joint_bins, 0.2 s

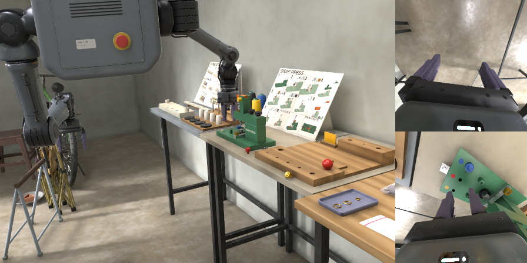R joints 93 0 125 85 59 13 39, 426 -484 882, -13 5 -99, -56 -83 3, 37. L joints 7 0 -4 95 2 -102 2, 469 220 821, 0 0 -100, 0 100 0, 94. Torso joints 479. Base. Camera -1126 -71 1268, 95 -16 -26, -19 -98 -7

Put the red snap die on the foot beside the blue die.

140 103 129 176 127 108 128 99 128 128 128 128 128 128 128 255 128 128 128 128
